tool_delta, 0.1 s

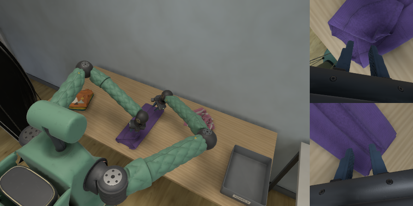R 11 1211 1187, -43 87 25, -38 -43 82, 29. L -142 1211 950, -33 93 19, 94 31 13, 29. Base. Camera 1332, 1 70 72, 100 -1 0

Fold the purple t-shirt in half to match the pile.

R528466485505497517500 L504477505492493484500 B500500500
